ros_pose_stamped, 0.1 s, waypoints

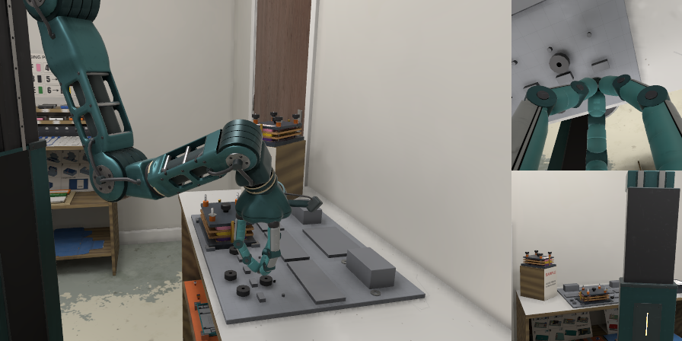R 472 -39 79, 1 0 -100, -41 -91 0, 4, tips 0 -9 153, 10 6 153, -9 5 153. Base. Camera 567 -718 425, -16 96 -24, 98 17 3
pose: {position: {x: 0.4719, y: -0.0389, z: 0.0795}, orientation: {x: 0.978, y: -0.210, z: 0.007, w: 0.001}}
gripper: {position: 0.0037}
thumb: {thumb_x: 0.0000, thumb_y: -0.0087, thumb_z: 0.1525}
index: {index_x: 0.0101, index_y: 0.0058, index_z: 0.1533}
middle: {middle_x: -0.0088, middle_y: 0.0051, middle_z: 0.1528}
base: {forward: 0.0000, left: 0.0000, turn_left: 0.000}

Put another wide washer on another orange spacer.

pose: {position: {x: 0.4258, y: 0.0290, z: 0.0960}, orientation: {x: 0.977, y: -0.215, z: -0.002, w: -0.004}}
gripper: {position: 0.0000}
thumb: {thumb_x: 0.0000, thumb_y: 0.0003, thumb_z: 0.1477}
index: {index_x: -0.0027, index_y: -0.0011, index_z: 0.1461}
middle: {middle_x: 0.0031, middle_y: -0.0019, middle_z: 0.1457}
